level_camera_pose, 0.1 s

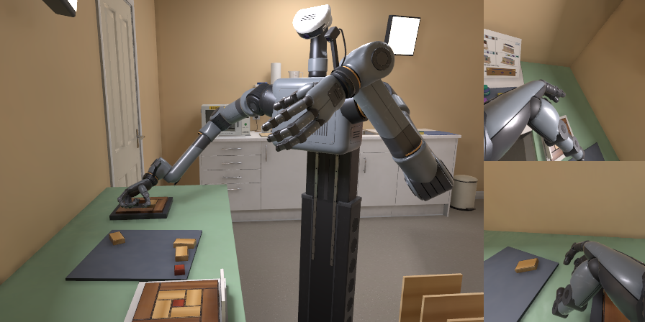R -420 457 1292, 17 70 -70, -98 4 -19, 29, tips 17 15 108, 27 77 109, 6 44 75, -13 40 67. L 66 55 684, -83 44 34, 19 -35 92, 96, tips 17 13 122, 29 -106 123, 6 -107 125, -18 -107 121. Base. Camera 524, 0 20 98, 100 0 0
R395614573517570430402504481029t500500500i500500500m500500500r500500500 L517514421417544534519465592096t500500500i500500500m500500500r500500500 B500500500

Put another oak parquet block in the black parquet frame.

R394615560521572434404504473029
